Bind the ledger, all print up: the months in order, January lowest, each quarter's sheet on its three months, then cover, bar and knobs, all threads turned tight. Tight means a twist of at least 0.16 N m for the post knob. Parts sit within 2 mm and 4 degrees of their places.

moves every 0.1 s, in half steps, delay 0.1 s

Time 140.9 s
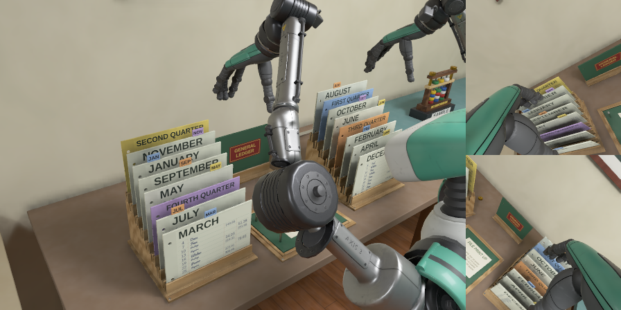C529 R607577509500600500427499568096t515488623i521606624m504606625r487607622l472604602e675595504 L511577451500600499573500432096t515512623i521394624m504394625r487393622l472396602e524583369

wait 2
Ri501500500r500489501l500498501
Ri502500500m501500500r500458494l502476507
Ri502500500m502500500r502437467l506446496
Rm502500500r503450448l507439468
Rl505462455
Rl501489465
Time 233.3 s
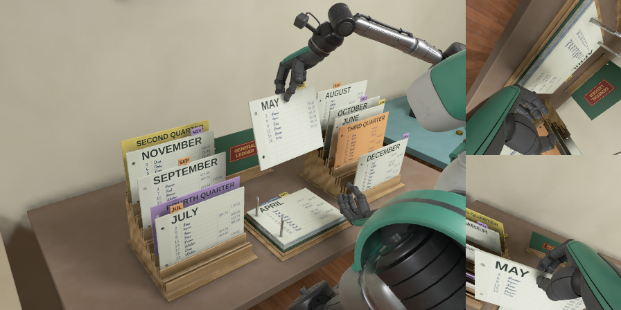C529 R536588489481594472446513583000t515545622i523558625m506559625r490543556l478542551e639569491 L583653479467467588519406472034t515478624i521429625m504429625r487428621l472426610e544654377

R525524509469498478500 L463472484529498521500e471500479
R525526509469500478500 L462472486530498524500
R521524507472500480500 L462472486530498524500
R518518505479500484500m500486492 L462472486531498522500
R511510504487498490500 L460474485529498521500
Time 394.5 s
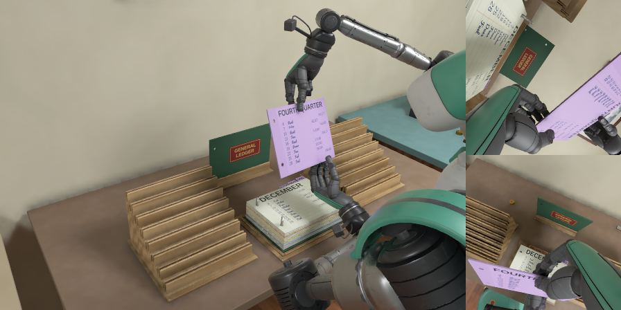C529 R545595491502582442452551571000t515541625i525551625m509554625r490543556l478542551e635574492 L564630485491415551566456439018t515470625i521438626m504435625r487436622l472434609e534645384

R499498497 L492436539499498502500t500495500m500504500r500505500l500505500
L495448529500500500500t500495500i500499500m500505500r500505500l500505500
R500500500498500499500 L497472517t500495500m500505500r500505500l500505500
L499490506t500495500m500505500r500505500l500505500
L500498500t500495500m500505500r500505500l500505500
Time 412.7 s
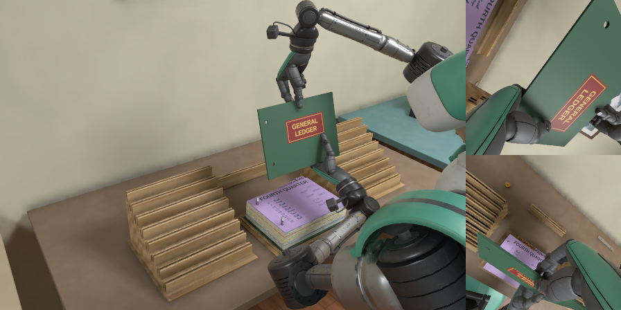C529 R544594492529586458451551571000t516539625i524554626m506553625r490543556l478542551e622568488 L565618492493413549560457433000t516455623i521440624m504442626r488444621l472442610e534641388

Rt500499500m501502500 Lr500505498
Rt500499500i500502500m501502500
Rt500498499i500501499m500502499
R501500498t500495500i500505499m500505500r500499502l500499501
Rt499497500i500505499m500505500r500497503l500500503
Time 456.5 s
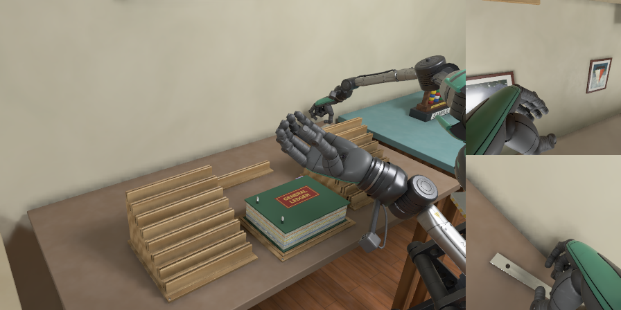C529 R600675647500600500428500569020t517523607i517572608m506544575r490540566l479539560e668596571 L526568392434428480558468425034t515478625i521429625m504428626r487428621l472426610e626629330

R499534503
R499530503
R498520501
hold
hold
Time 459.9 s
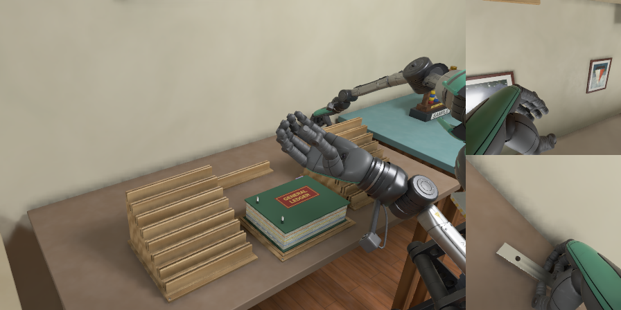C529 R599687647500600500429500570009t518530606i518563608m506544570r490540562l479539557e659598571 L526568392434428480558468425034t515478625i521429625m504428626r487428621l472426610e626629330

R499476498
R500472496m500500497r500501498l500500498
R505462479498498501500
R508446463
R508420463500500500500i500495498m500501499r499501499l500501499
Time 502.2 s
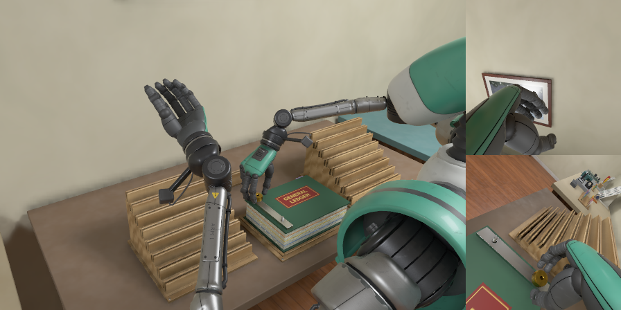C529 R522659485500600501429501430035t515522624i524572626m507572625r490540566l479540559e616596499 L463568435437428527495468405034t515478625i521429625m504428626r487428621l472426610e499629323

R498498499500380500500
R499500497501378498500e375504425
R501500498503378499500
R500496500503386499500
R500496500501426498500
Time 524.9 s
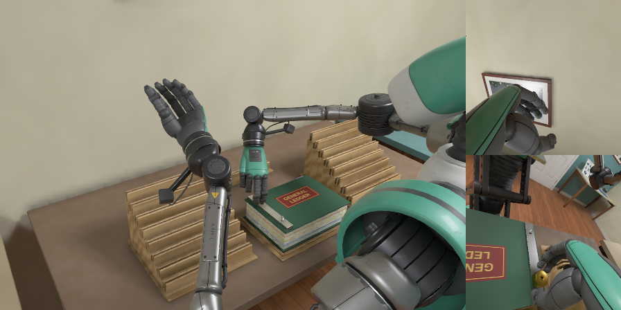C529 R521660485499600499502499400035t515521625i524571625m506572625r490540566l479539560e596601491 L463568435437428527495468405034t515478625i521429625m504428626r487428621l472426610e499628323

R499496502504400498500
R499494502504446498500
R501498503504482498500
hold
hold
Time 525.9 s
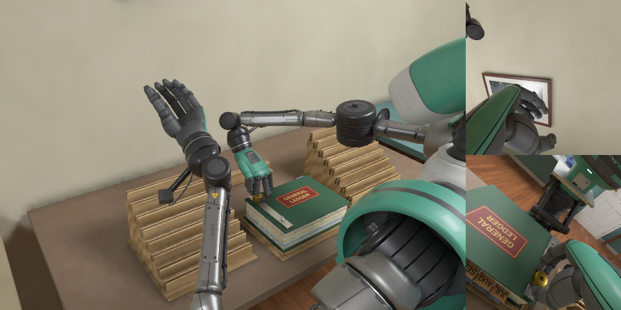C529 R521660485500600500563500423025t515527625i524567625m506567626r490540566l479539560e578600475 L463568435437428527495468405034t515478625i521429625m504428626r487428621l472426610e499628323

R500500500502526501500t501500500i500495500
R500500500502562501500t501509498i499496499m500494498r500500499l500500499
R501502498500598500500t502517494i498493497m500489496r500500497l500500497e591498583
R503500499500618500500t503521493i498491497m500488496l501500497
R503500499500622500500t503523492i498489496m499488495r500500497
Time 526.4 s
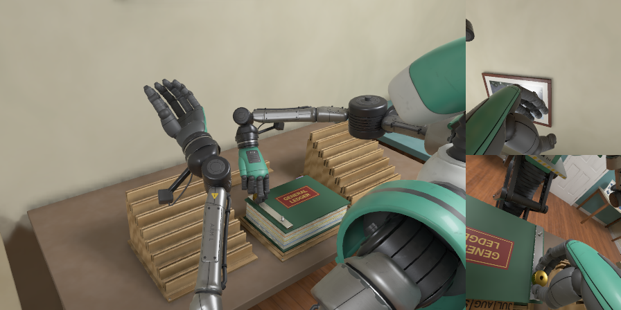C529 R521660485500600501526501404020t515529625i524564625m506565626r490540565l478539558e589600485 L463568435437428527495468405034t515478625i521429625m504428626r487428621l472426610e499628323

R500500500499624502500t503525491i498489496m499487495r500500497l501501498e626488562
R498498499499622502500t503524491l501500498
R498498499501614503500r500500497l500500498
R497500501501602503500l500500498e570454519
R499498502499590502500r500501497l500500498
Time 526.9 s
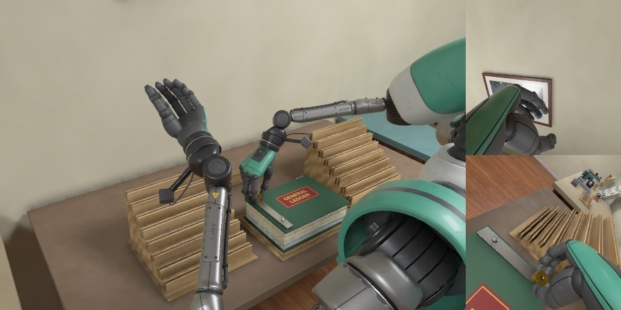C529 R521660484501600501423501437019t515530624i524563625m506564625r490540560l479540554e617596500 L463568435437427527495468405034t515478625i521429625m504428626r487428621l472426610e499628323

R499498502499578502500e522436501
R497500501499570502500m500488495r500501498l500501498
R498500503500566500500e490434490
R498500503501566498500
R498500503501568498500r500501499l500501499
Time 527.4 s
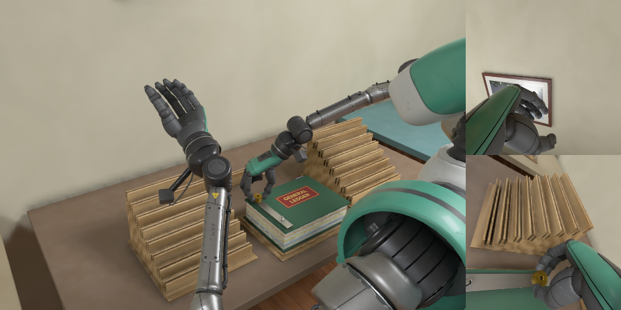C529 R521660484500600500400500497019t515530624i524563625m506564625r490541557l478541552e622581500 L463568435437427527496468405034t515478625i521429625m504428626r487428621l472426610e499628323

R498500503503570499500
R498498503502576501500
R498498503502594501500r499502499e450506488
R497498505501614498500
R495498504503622499500e409502467
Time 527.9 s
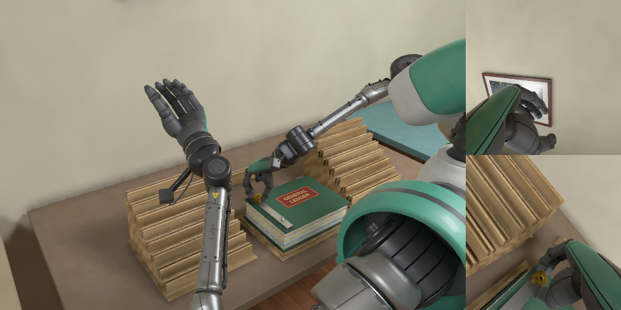C529 R521660484500600500422500563019t516530624i524563625m506564625r490543556l478542551e616578498 L463568435437427527496468405034t515478625i521429625m504428626r487428621l472426610e499628323

R497498505503624499500
R498498503503624499500e405518453
R498498503501624498500
R498498503501624498500e419534447
R498496503501624498500
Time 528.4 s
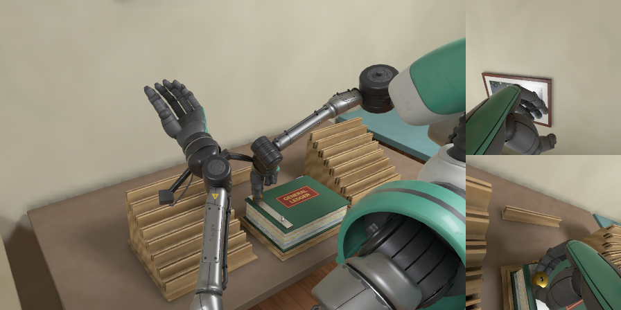C529 R521660484499600500519500598019t514529624i524562624m506563625r490543555l478542551e593582488 L463568435437428527495468405034t515478625i521429625m504428626r487428621l472426610e499629323

R499496502501624498500
R500498500499612497500t506526490i498492497
R500498500498570499500
R501498498498528499500
R501496498
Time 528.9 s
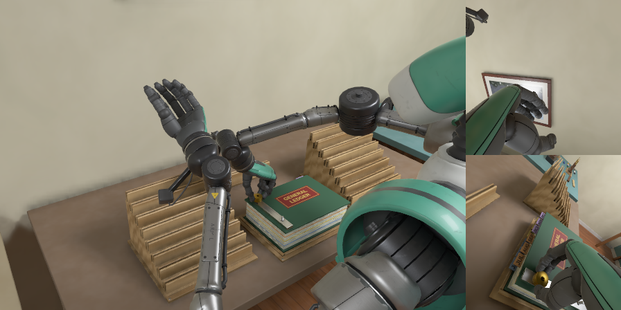C529 R520660485500600501587500550019t512530624i523562624m506565626r490543555l478542551e579593477 L463568435437428527495468405034t515478625i521429625m504428626r487428621l472426610e500628323

Rt507524491
Rt504517495i499493498m500491496
R500498500500498500500t501505499i500498499m500497499
R500498500500494500500t499499500i500501500m500501500
R500498500499480502500t499499500m500501500e506488510
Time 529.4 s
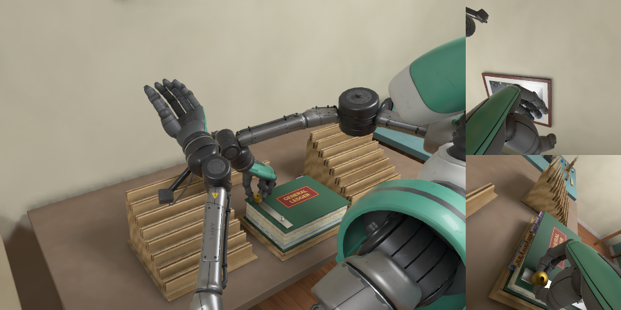C529 R521660485500600501587499550020t513529624i524563625m506566626r490543555l478542551e579593476 L463568435437428527495468405034t515478625i521429625m504428626r487428621l472426610e500628323

R500498500497462501500t500499500i500502500m500502500
R500500500498430499500t500498500i500502500m500502500
R502500501500402500500t500494499i500506500m500506499r500499502l500499501e543458538
R503500499500390500500t501494500m500504500r500498504l500498504
R503498499500388500500t502496501r501497505l501497504
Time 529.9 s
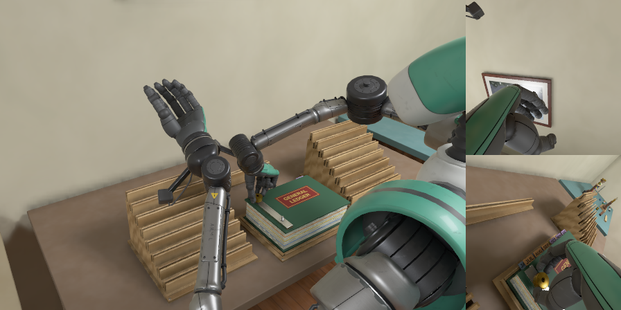C529 R520660485500600500554500584028t512526624i524567625m506570626r490543556l478542551e585588482 L463568435437428527495468405034t515478625i521429625m504428626r487428621l472426610e499628323

R503500499498388499500t502499501i500502501r500499506l501499505e571462545
R502500501497388501500r500499503
R503500499497388501500t501500500r500500502l500500503
R503500499499388502500r500500502e592488541
R502498501499388502500r500500502l500500502
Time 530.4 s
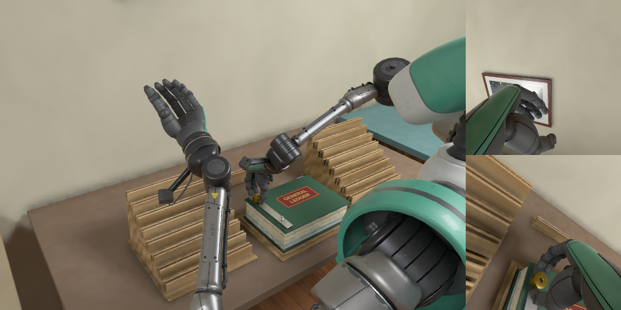C529 R521660484501600500449500586035t515522625i524572626m506572626r490540563l478539558e603579493 L463568435437428527495468405034t515478625i521429625m504428626r487428621l472426610e500628323

R502498501497392501500r500500502l501500502e572492523
R502498501497406501500r500500502
R499500502497420501500e529484505
R498498503497428501500
R498496503499434502500
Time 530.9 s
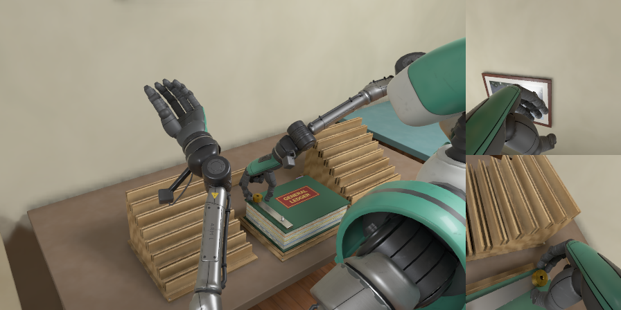C529 R521660484501600500402501518035t515522625i524572626m506572626r490540566l479539560e619577498 L463568435437428527495468405034t515478625i521429625m504428626r487428621l472426610e499628323

R499502502499438502500e518542513
R497500501497440501500e522576517
R499502502497436501500e517592514
R501498503497424501500e500594504
R503498499499414502500e475584495
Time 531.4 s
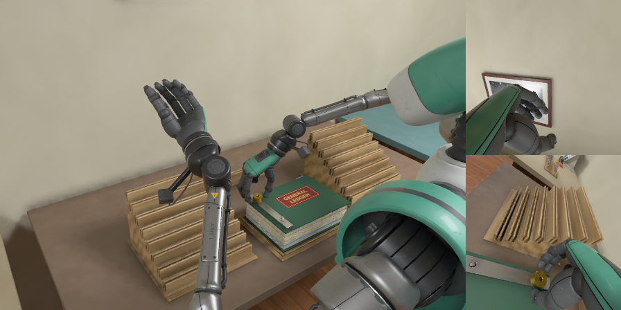C529 R521660485500600500407500462035t515522625i524572626m506572626r490540566l479539560e623588501 L463568435437428527495468405034t515478625i521429625m504428626r487428621l472426610e499628323

R501500498499404502500
R500500500500394500500
R500500500498386499500
R498500499500386500500e385504451
R498500499500386500500
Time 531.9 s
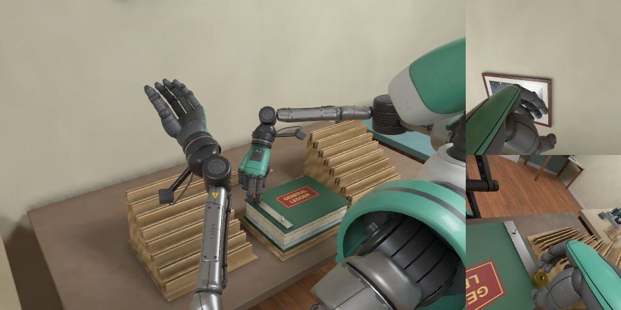C529 R521660485500600499473499404035t515522625i524572626m506572626r490540566l479539560e608603496 L463568435437428527495468405034t515478625i521429625m504428626r487428621l472426610e499628323

R499496502502388501500e381486426
R500496500501418498500
R499496502504460498500
hold
hold
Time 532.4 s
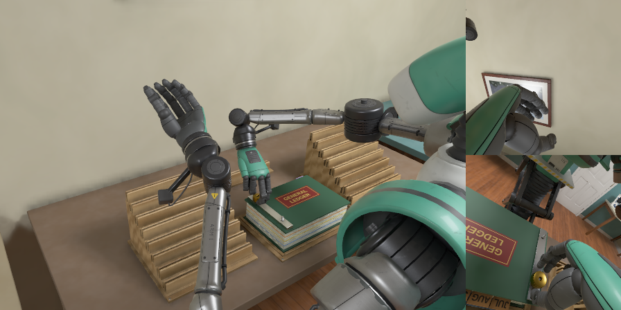C529 R521660484500600499538499408035t515522625i524572626m506572626r490540566l479539560e585601482 L463568435437428527495468405034t515478625i521429625m504428626r487428621l472426610e499628323

hold
hold
Rt500505500i500495500m500495500
R502500501500502500500t500506500i500494500m500494500
R502500501i500494500m500494500
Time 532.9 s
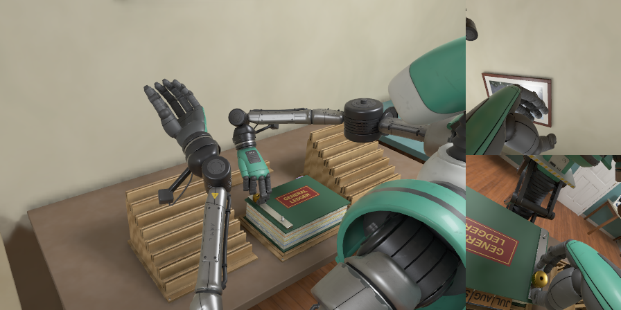C529 R521660485500600500538500408030t515524625i524569626m506570626r490540566l479539560e585601482 L463568435437428527495468405034t515478625i521429625m504428626r487428621l472426610e499628323

R502500501500504500500t500505500i500493500m500494500
R500498500500512500500t500505500i500494500m500498500
R500498500500526500500t500501499i500498499m500498499
R500500500502560501500t501510497i499495498m500494497r500500499l500500499e560498548
R500502500502592501500t502519493i498490496m500489495r500500497l500500497
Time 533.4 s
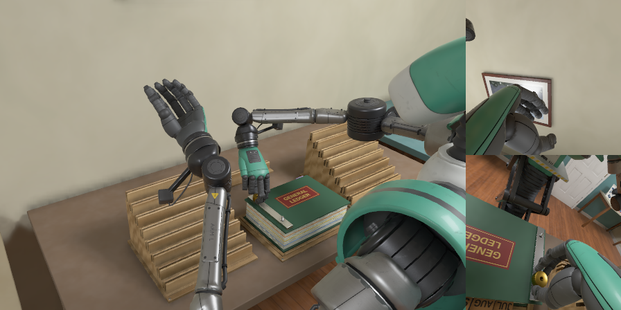C529 R521660485500600500525500403022t514528625i524564626m506566626r490540566l479539560e588601484 L463568435437428527495468405034t515478625i521429625m504428626r487428621l472426610e499628323

R500500500500612500500t503526491i497487495m499486494e614496567
R500498500499616502500t503524492r500500497l501500497
R500498500499616502500r500500497l501501497e609480543
R500498500501612503500i498487496m500488495
R499498502502600501500t503524491r500500497l500500498e568454518
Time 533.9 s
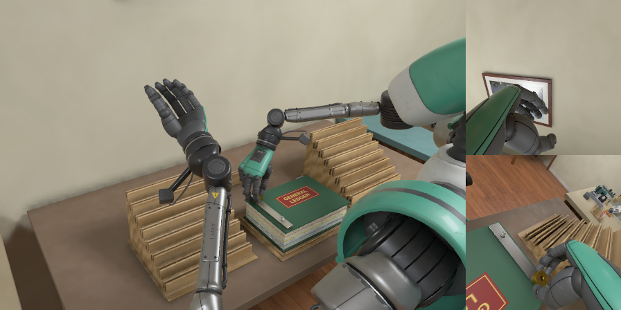C529 R521660485501600500434501425019t515530624i524563625m505564625r490540561l479540555e614599499 L463568435437427527495468405034t515478625i521429625m504428626r487428621l472426610e499628323

R499498502502588501500l500500498
R499500502500580500500r500501497l500500498e520442502
R499500502499574502500
R499500502500572500500l500501498e507476499
R499500502500572500500r499501498e503516502
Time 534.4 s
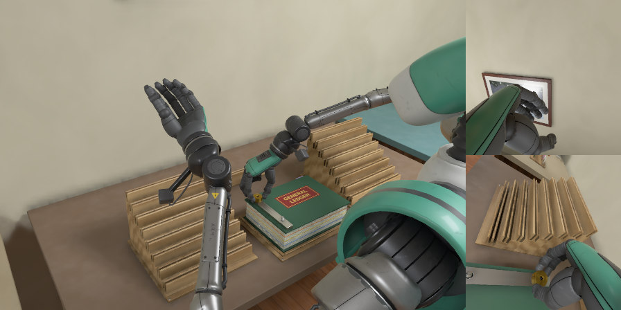C529 R521660484500600500401500489019t515530624i524563625m505564625r490541558l479540553e624587501 L463568435437427527495468405034t515478625i521429625m504428626r487428621l472426610e499628323

R497500501500584500500e496550502
R496498502502598501500e476550498
R498498503502598501500r500502499l500501499
R497498505503586499500
R499498506503574499500
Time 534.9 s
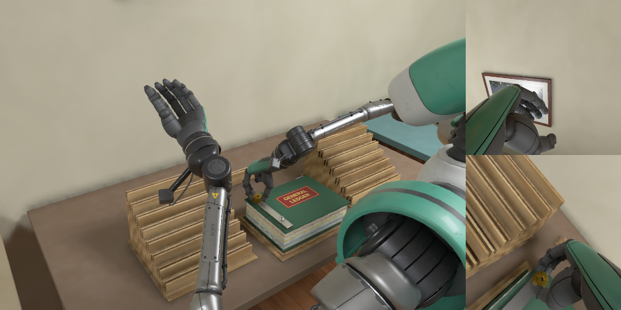C529 R521660484499600499421500561018t511530624i524561625m506564625r490543556l478541551e620594501 L463568435437428527496468405034t515478625i521429625m504428626r487428621l472426610e499628323

R499498506503570499500t510525491i498490496
R502498505501570498500e440502480
R502498505501570498500t514525492
R502496505501552498500
R502496504501526498500t516525491i497492497
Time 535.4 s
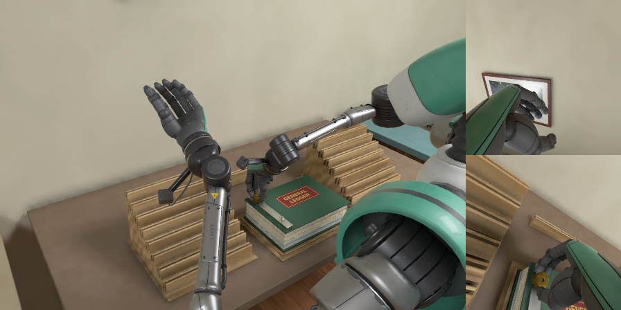C529 R520660484499600500464500593017t507530623i525559624m506565625r490543555l478542550e606596496 L463568435437428527495468405034t515478625i521429625m504428626r487428621l472426610e499628323

hold
Rt518525491i497491497
Rt514523493m500489496
R501498503t508510498i499496499m500495499
Rt500499500i500500499m499500500
R501498503498500499500t500499500i500501500m500501500
R500498500498496499500t500499500i500502500m500502500
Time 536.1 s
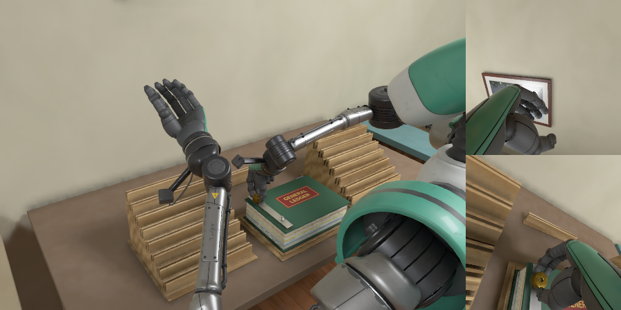C529 R521660485500600500474500597020t506528624i525561625m505564625r490543555l478542550e604597495 L463568435437428527495468405034t515478625i521429625m504428626r487428621l472426610e499628323

R500500500500486500500t501499500i500502500m500503500
R500500500500472500500t501497500i500504500m500504500
R502500501500444500500t505494500i499508500m500506500r500498504l500499503e549488519
R503500499498412499500t507494501i499508501
R503500499498392499500t506497501r500498507l501498506e585486525
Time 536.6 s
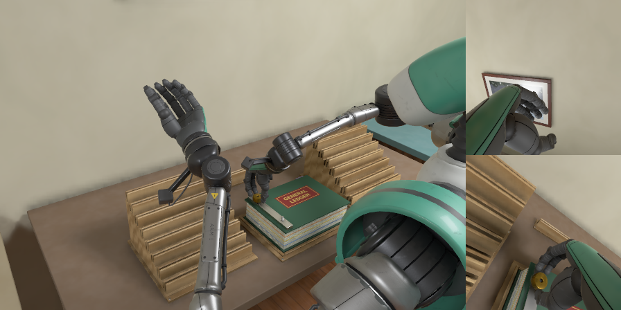C529 R521660485500600500454500589029t508524624i525566625m506569625r490543556l478541551e609596497 L463568435437428527495468405034t515478625i521429625m504428626r487428621l472426610e499628323

R504502498497386501500r500500504l501499503
R503500499499394502500t502501500r500500502l501498503e558484512
R502498501499406502500r500500502l501499503
R500498500497416501500t501501500
R500498500496420502500r500500502e506502501
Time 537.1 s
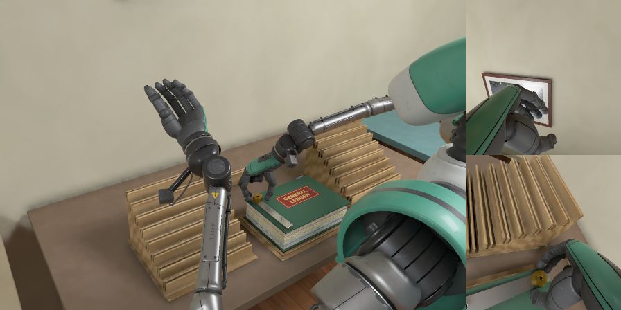C529 R521660485501600501401501510035t515521624i524571626m506572625r490541563l479539558e624592501 L463568435437428527495468405034t515478625i521429625m504428626r487428621l472426610e499628323

R500498500496420502500r500500502l500500501
R500498500499426502500
R499500497497452501500r500499501
R499500497497480501500
hold
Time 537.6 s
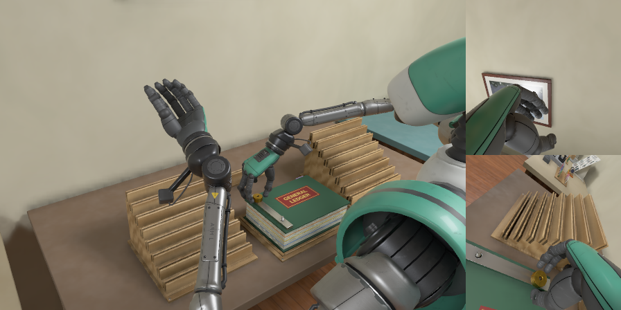C529 R521660485500600500410500456035t515522625i524571626m506572625r490541566l479538559e623596501 L463568435437428527495468405034t515478625i521429625m504428626r487428621l472426610e499628323

hold
R502500501
hold
hold
R502500501
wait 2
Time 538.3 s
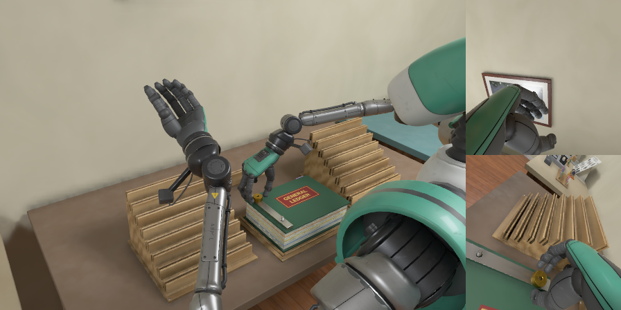C529 R521660485500600500411500455035t515522625i524571626m506572625r490540566l479538559e623597501 L463568435437428527495468405034t515478625i521429625m504428626r487428621l472426610e499628323

hold
R501498498t500505500i500494500m501495500
R502498497
R502498497500502500500t500505500i499494500m500495500
Rt500505500i499494500m500495500
R500500500500502500500t500505500i500494500m500499500
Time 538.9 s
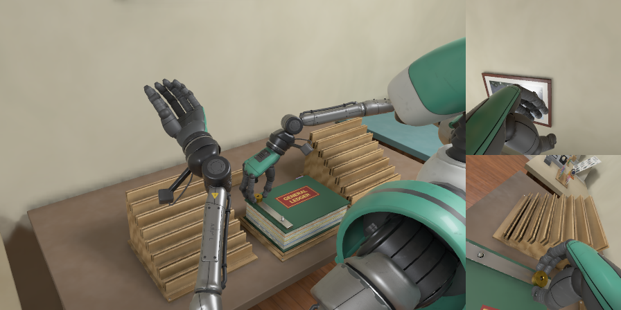C529 R522660484500600500410500456025t515526625i524566626m507567626r490540566l479538559e624597501 L463568435437428527495468405034t515478625i521429625m504428626r487428621l472426610e499628323

R500500500500504500500t500502500i500499500
R500500500500512500500t501511497i499494498m500493498r500500499l500501499
R500500500500522500500t502523492i498489496m499488495r500500497l501501498
R500500500502540501500i498488496m499488495l501500497
R499500502502558501500t503523492i498487496m499487495r500500497l501500497
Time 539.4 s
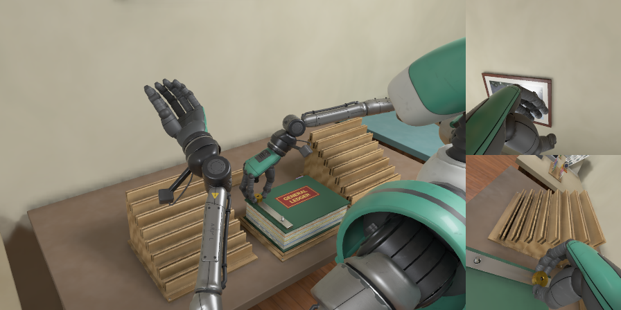C529 R522660484500600500406500467019t514530624i524563626m506565625r490540564l479539558e625596501 L463568435437428527495468405034t515478625i521429625m504428626r487428621l472426610e499628323

R499498502500568500500t505525491i498487496m499486495r500500497
R500498504501570498500t508528489i497486495m499484493r500500497l500500498
R499500506501570498500t512531487i497486494m499482492r500500497l500500498
R499498506502570501500t514531487i496485494m500481492l500501498
R499498506502572501500t516531487r500501497l500501498
